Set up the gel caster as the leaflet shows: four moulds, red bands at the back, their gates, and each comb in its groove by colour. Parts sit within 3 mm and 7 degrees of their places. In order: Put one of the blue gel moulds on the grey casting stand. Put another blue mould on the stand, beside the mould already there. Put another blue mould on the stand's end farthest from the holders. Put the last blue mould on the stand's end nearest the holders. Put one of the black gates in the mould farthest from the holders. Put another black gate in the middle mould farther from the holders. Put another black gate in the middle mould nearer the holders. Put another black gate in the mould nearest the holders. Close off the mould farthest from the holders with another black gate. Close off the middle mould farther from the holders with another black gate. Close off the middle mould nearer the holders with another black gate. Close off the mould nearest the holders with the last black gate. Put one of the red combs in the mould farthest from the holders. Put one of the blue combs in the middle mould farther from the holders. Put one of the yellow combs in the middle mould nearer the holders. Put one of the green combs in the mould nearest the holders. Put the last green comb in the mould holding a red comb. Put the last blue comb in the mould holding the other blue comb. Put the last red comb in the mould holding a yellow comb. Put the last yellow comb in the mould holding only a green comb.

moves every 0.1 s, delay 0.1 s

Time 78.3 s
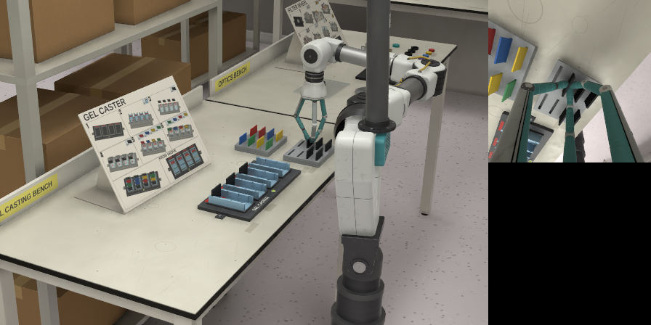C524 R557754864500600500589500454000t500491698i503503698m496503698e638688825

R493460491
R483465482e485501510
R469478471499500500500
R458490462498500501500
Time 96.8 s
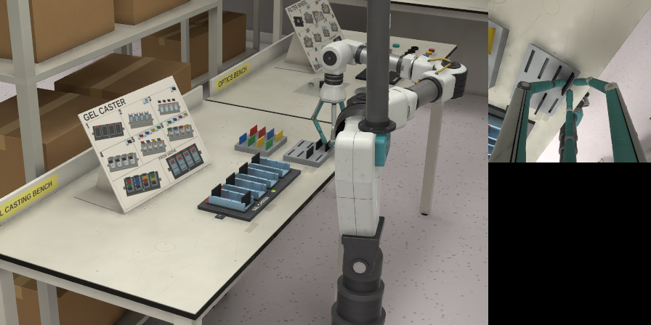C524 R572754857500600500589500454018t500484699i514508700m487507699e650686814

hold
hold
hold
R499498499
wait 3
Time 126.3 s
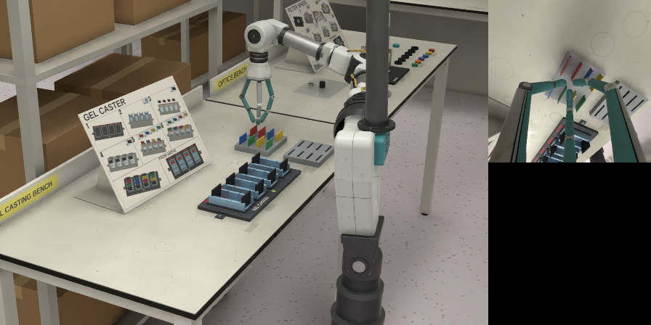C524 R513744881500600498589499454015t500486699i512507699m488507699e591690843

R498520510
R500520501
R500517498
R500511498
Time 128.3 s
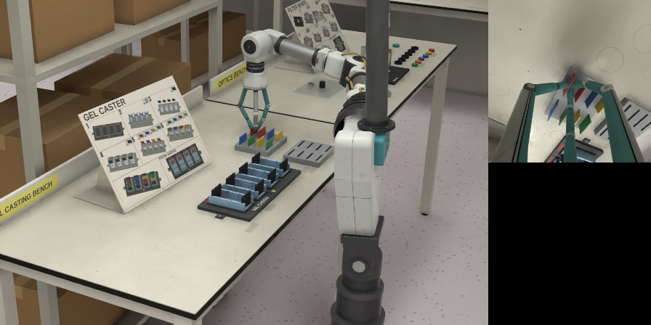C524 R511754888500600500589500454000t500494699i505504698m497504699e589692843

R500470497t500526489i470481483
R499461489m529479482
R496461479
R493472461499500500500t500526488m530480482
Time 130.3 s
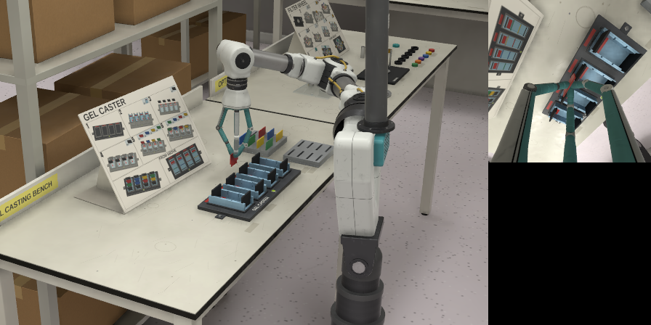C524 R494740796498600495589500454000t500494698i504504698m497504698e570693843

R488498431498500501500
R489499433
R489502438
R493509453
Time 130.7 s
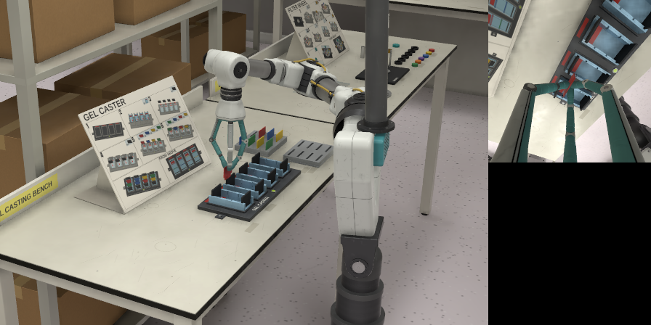C524 R490740773497600494589500454000t500494698i504504698m497504698e552694839

R496515471
R499514487499500500500
R500509495
hold
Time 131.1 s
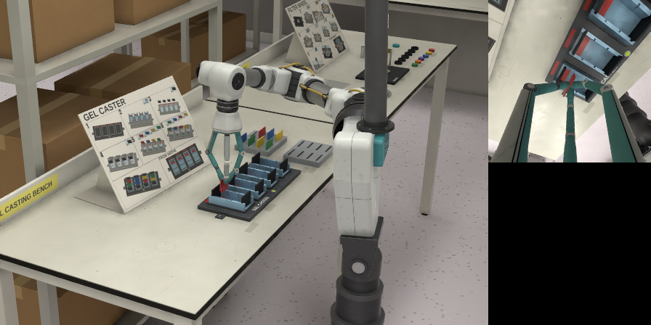C524 R488745763497600493589499454000t500494698i504504698m497504698e542697835

hold
R501499499
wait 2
R501500499500501501500
R502502499500503501500
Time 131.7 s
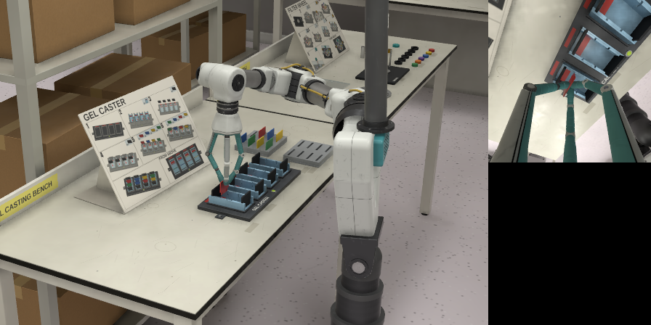C524 R488745763497600493589499454000t500494698i504504698m497504698e542697835

R501506498
R500508497
R500507497
R500505498
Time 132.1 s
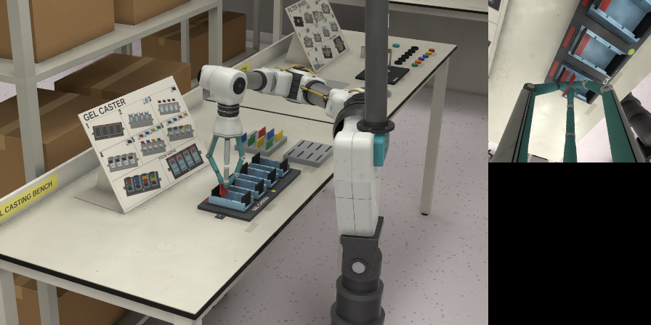C524 R488748763496600493588500452000t500494698i504504698m497504698e543698835

R502502499
R502501500501500500500
R501501500502500500500
R500502499503500499500
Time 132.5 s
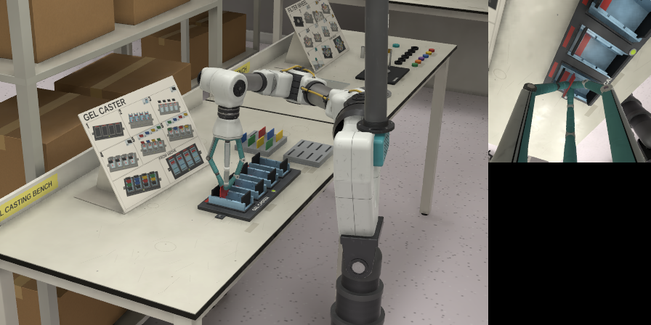C524 R488749763496600493588500452000t500494698i504504698m497504698e543699835

R500504497504500499500
R499505496504500498500
R499506496504500498500e491498496
R499505496504500498500
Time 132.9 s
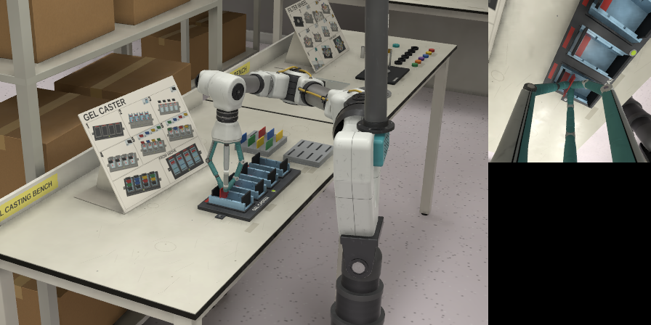C524 R488751763498600497588501452000t500494698i504504698m497504698e540699834

hold
R501500498
hold
hold
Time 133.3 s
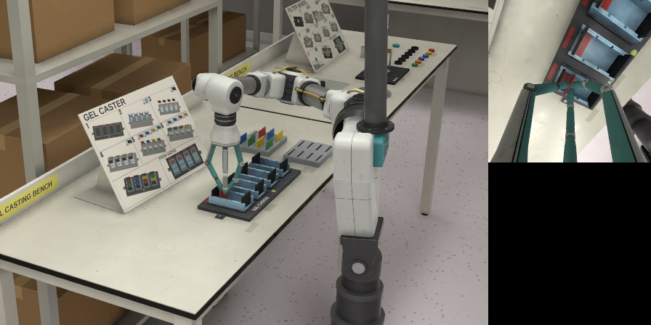C524 R488752762499600500588501452000t500494698i504504698m497504698e538698833

hold
Rt500520492i477486488m523485487
Rt500507498i492495497m508495497
Rt500499500i501500500m499500500
Rt500499500i501500500m499500500
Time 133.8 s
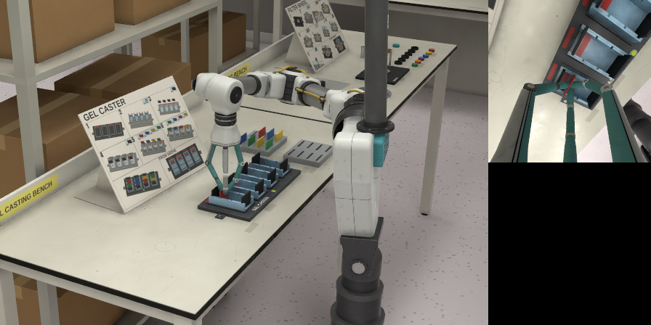C524 R488752762499600500588501452000t500493699i505505698m496505699e538698833

Rt500499500i501500500m499500500
Rt500499500i501501500m498501500
Rt500496500i504502500m494503500
Rt500494500i504501500m493502500
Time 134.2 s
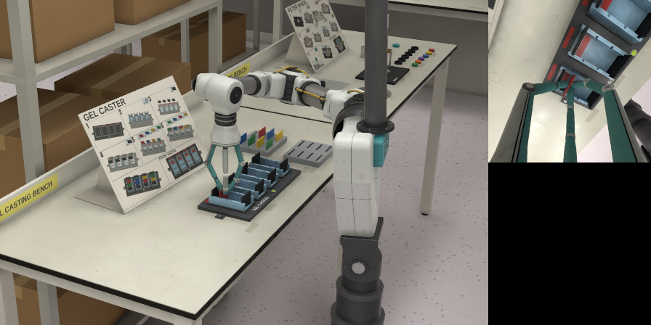C524 R488752762499600500588501452005t500491699i507506699m494506699e538698833

Rt500496500i504501500
Ri502500500
R500497498i501500501
R500487499i501500501
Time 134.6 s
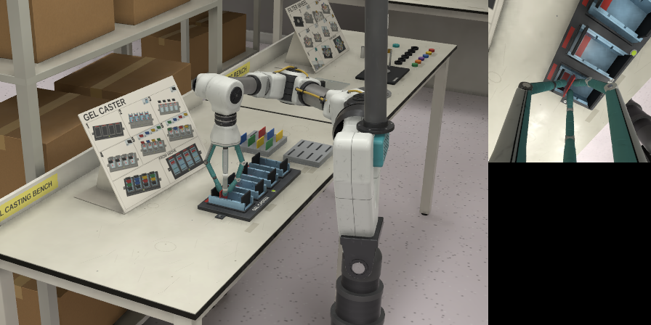C524 R488752762499600500588501452014t500486699i512507699m488508699e538698833

R501476501e503485502
R503474513m500499500e515478508
R505480528e528482513
R507489545e542491517
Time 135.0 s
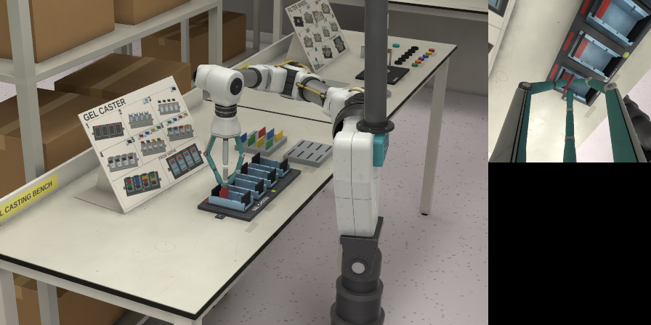C524 R488745765499600501588501452015t500486699i512507700m488507699e538694833

R508495556e552497519
R509498563e556498517
R510499565500499500500
R510499565
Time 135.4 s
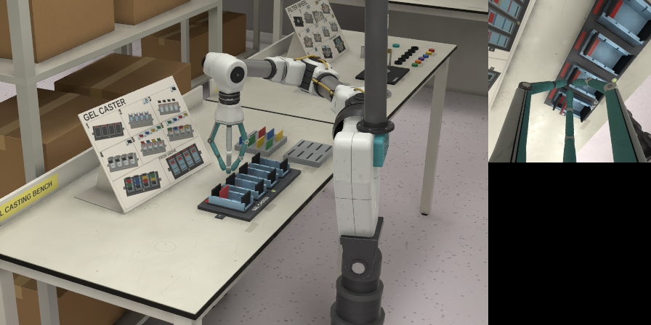C524 R490744782499600500588501452015t500486699i512507700m488507699e554692840

R510499564
R510499564
R509498564
R509498565501499500500
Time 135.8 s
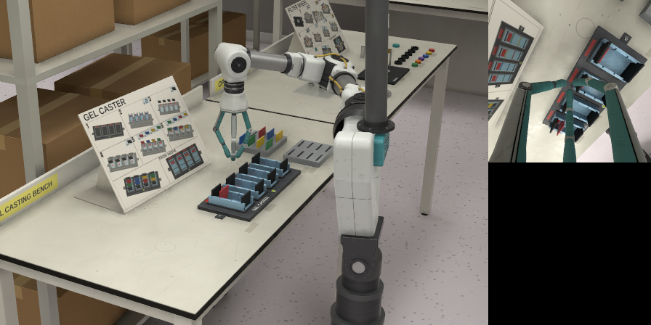C524 R494744808499600499588500453015t500486699i512507700m488507699e571691843

R509498565
R510499564
R510499564
R509499564501500500500
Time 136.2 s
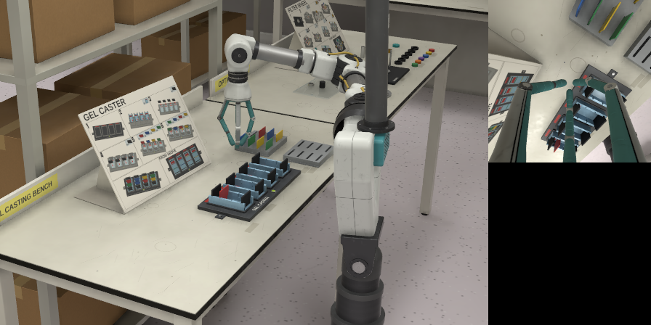C524 R497744831500600499589500454015t500486699i512507700m488507699e582691843

R509498565
R509498564
R510499563501499500500
R509503556
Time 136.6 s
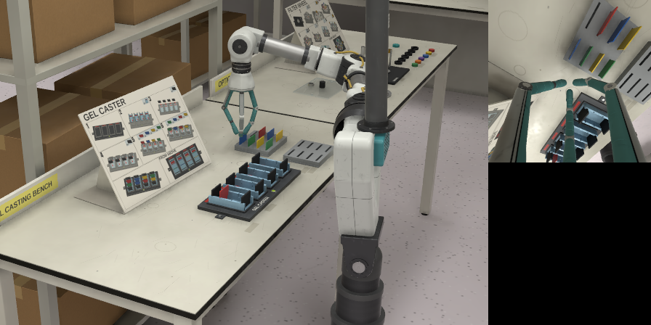C524 R499744854500600499589500454015t500486699i512507700m488507699e586690843

R507509546
R504516528
R502521512
R502522502
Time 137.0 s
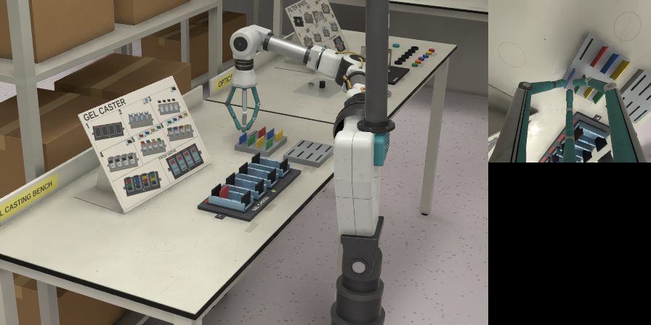C524 R501748869500600499589499455015t500486699i512507700m488507699e586691843

R501519499
R501511499
hold
R501500498
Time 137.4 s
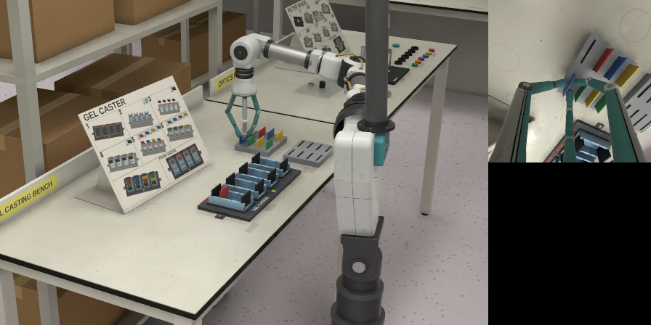C524 R502754870500600500589500455015t500486699i512507700m488507699e587692843

hold
hold
Rt500501500i498499500m502499500
Rt500504500i496497500m503498500
Ri496497500m503498500
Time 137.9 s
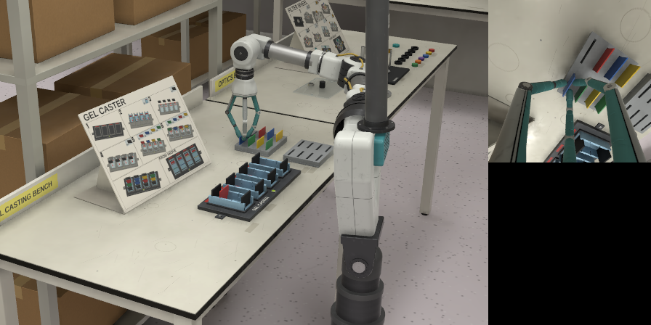C524 R502755870500600500589500455013t500487699i511507700m489506699e587692843

Rt500504501i496497500m503498501
Rt500504501i495498500m503498501
Rt500499500i495497500m504498500
Rt500499499i500500499m506497499
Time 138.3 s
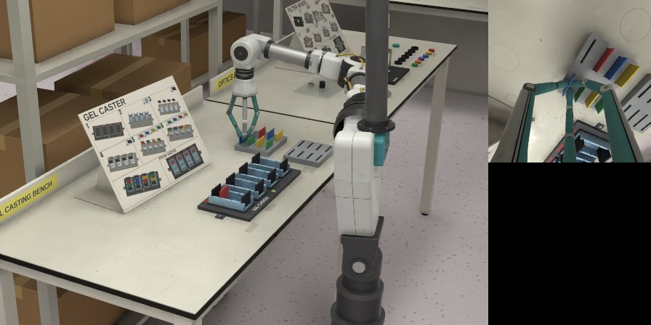C524 R502754870500600500589500455004t500491700i506504700m492505700e587692843

Rt500508497i494496497m507496497
Rt500519494i481489491m518489491
Rt500527489i469482483m529483483
R500496499t500528487i467480480m532480480
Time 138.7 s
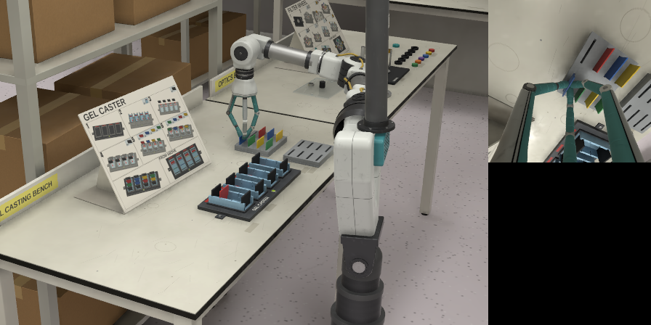C524 R502755870500600500589500455000t500493699i504504699m496504699e587692843

R500485499i468480481m531480481
R500471497
R500461490t500526488e496492501
R500460480
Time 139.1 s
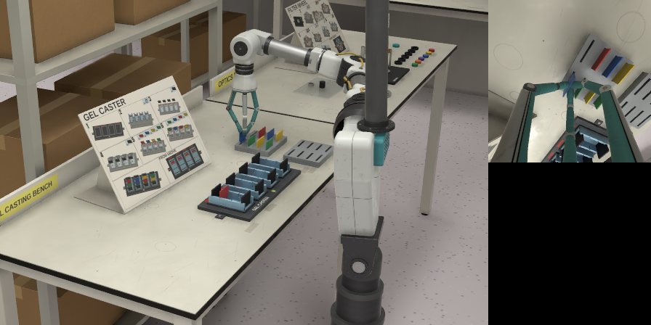C524 R501749870500600500589500455000t500494698i504504699m497504699e586692843

R499471463499500500500
R499485447
R499494436498500500500
R498498432
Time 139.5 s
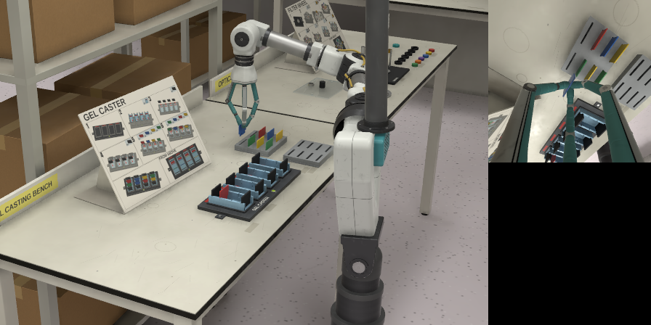C524 R501740857500600499589500454000t500494698i504504699m497504699e587689843

R498498431497500501500
R497499431
R498498431497500501500
R498498431
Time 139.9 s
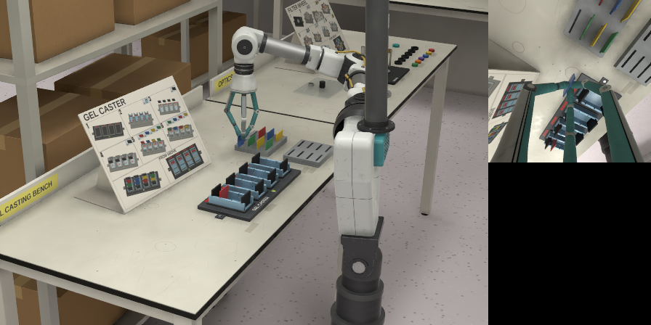C524 R500740833498600498589500454000t500494698i504504699m497504699e587690843

R498499431497500500500
R498499431497500500500e483499501
R498499431497500501500
R498498432
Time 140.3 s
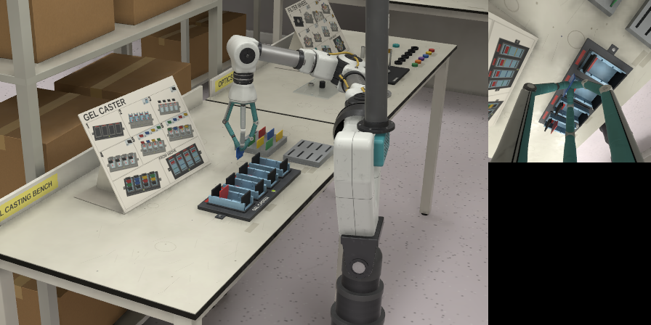C524 R499740809498600495589500454000t500494698i504504699m497504699e581690843

R498499434498500501500
R498501438498500500500
R499509454498500500500
R500515471
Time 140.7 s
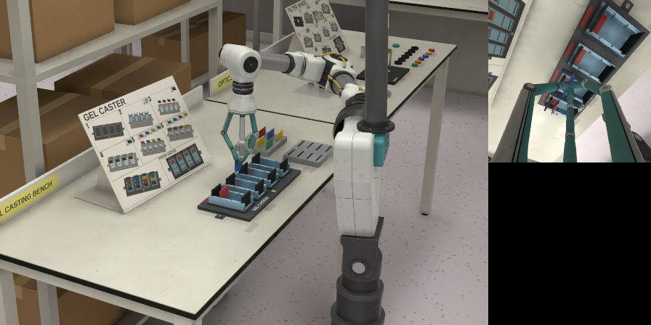C524 R498740787497600494589500454000t500494698i504504699m497504699e570690843

R501515487
R501509495
hold
hold
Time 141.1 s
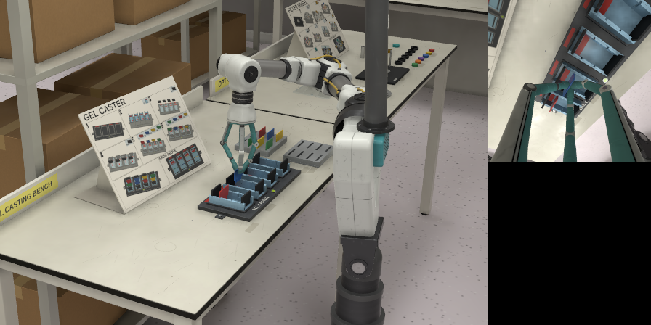C524 R498745782497600493589499454000t500494698i504504699m497504699e566692842

hold
R501500499499501501500
R501503499499502501500
R500506498
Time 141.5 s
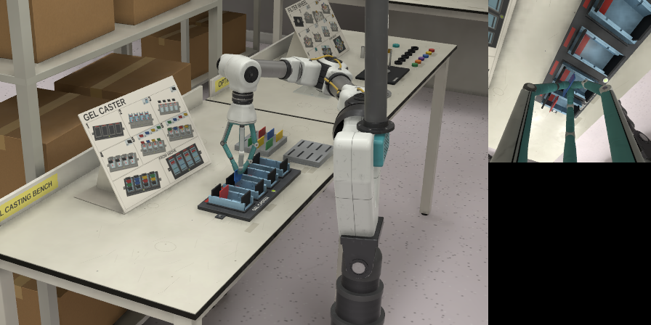C524 R498746782496600492589499454000t500494698i504504699m497504699e567692842

R500507497
R499507497
R500504498
R501502499
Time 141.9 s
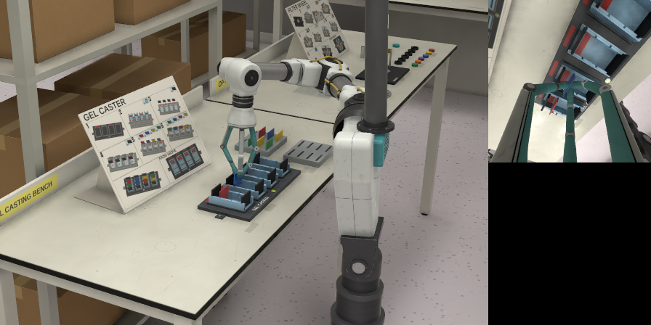C524 R498748781496600492588500453000t500494698i504504699m497504699e567693842

R502501500
R501502500501500500500
R500503499503500499500
R499504497504500498500
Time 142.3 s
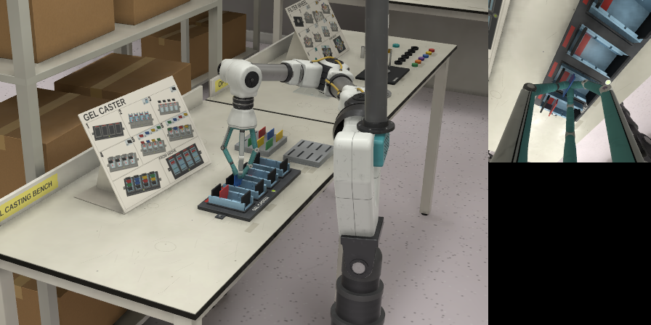C524 R498749782496600492588500453000t500494698i504504699m497504699e568693842

R499504496505500498500
R499505496505500498500
R500504496504500498500
hold
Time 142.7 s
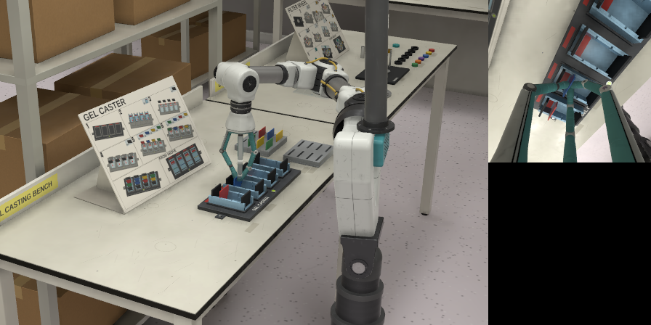C524 R498751781499600498588500453000t500494698i504504699m497504699e564694842

R500501498
hold
hold
hold
